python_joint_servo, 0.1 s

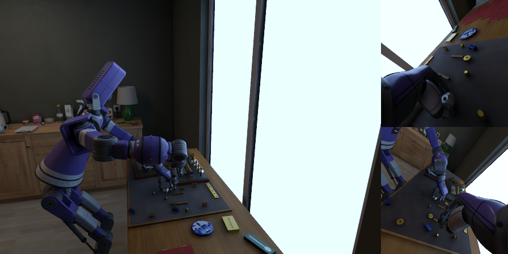R joints 131 74 -109 69 133 -84 -88, 468 -432 204, 0 0 -100, 18 98 0, 0, tips 15 42 124, 24 51 125, 6 50 125, -10 41 61. L joints 78 -1 -79 85 19 -71 52, 470 -191 27, 3 -2 -100, -86 52 -3, 35, tips 15 -12 124, 24 -62 125, 6 -62 125, -10 -41 58. Torso joints 417. Base. Camera 274 -1424 748, 25 93 -27, 97 -26 0
right.servo_j([2.281, 1.284, -1.900, 1.211, 2.317, -1.461, -1.538])
right.gripper.move(0.000)
right.move_thumb(0.015, 0.042, 0.124)
right.move_index(0.024, 0.051, 0.125)
right.move_middle(0.006, 0.050, 0.125)
right.move_ring(-0.010, 0.041, 0.061)
left.servo_j([1.355, -0.018, -1.373, 1.491, 0.339, -1.244, 0.913])
left.gripper.move(0.035)
left.move_thumb(0.015, -0.012, 0.124)
left.move_index(0.024, -0.062, 0.125)
left.move_middle(0.006, -0.062, 0.125)
left.move_ring(-0.010, -0.041, 0.058)
torso.move(0.417)
base.move(0.000, 0.000, 0.000)

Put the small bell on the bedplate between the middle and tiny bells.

right.move_thumb(0.016, 0.045, 0.123)
right.move_index(0.023, 0.049, 0.125)
right.move_middle(0.006, 0.049, 0.124)
right.move_ring(-0.010, 0.041, 0.060)
left.servo_j([1.356, -0.016, -1.372, 1.496, 0.335, -1.246, 0.915])
left.gripper.move(0.019)
left.move_thumb(0.016, -0.030, 0.122)
left.move_index(0.022, -0.055, 0.123)
left.move_middle(0.005, -0.054, 0.122)
left.move_ring(-0.010, -0.042, 0.057)
